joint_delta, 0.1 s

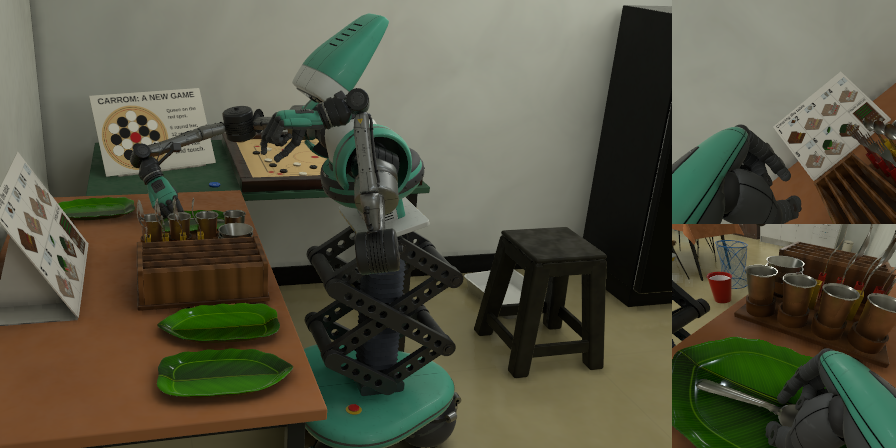R joints 100 36 -96 61 135 -90 -63, 532 -158 20, -48 -2 -87, -5 100 1, 11, tips 15 28 124, 15 65 125, 7 44 75, -10 40 66, -21 39 59. L joints 40 59 49 140 86 -105 24, 370 330 350, 47 -9 -88, -87 14 -48, 8, tips 15 -30 125, 15 -63 126, 7 -44 74, -10 -40 66, -21 -39 59. Torso joints 132. Base. Camera 673 1929 816, -26 -90 -36, -96 26 4

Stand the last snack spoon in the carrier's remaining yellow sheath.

R500500500499500500499496t500504500i500496500m500500500r500500500l500500499 L500500500500500500500501t500500500i500499500m500500500r500500500l500500500 B500500500
